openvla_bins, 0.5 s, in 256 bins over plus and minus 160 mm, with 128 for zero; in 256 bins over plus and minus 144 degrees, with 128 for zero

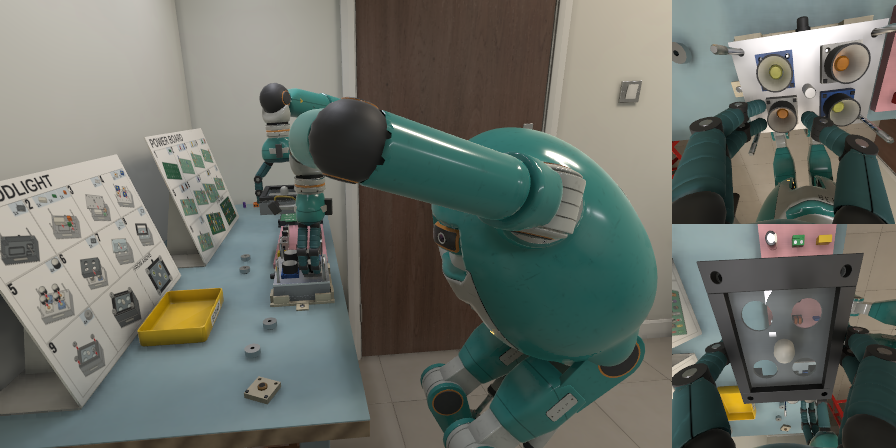R -130 -71 983, 6 96 28, 99 -8 6, 105, tips 0 -62 146, 12 60 147, -12 60 147. L -46 78 793, 2 96 28, 10 -28 95, 38, tips 0 28 145, 12 -28 146, -12 -27 146. Base. Camera 365, -3 -96 -28

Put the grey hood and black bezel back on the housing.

135 135 102 128 128 128 182 128 128 128 128 128 128 128 128 128 127 108 117 128 122 126 79 128 128 129 128 128 128 128 128 128 128 128 128
